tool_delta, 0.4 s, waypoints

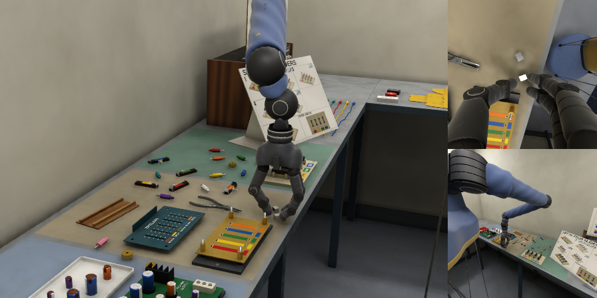R 141 581 1272, 1 100 0, 97 -1 -22, 18, tips 0 -21 177, 15 19 178, -15 19 178. Base. Camera 1465, 1 32 95, 100 -2 0

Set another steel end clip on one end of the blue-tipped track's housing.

R500500513500500500501t500500500i500500500m500500500 B500500500
